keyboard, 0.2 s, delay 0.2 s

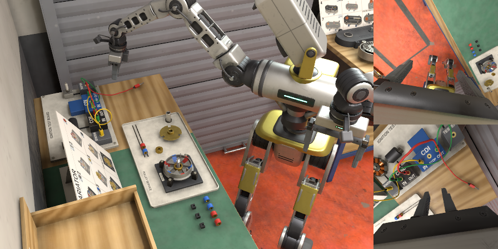R -288 914 1362, -17 98 0, 6 1 100, 30. L 364 709 704, 0 100 0, -89 0 46, 110. Base. Camera 1096, 0 66 75, 100 0 0

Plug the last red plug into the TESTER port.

R> d14 f22 w41 i1 q8 l9
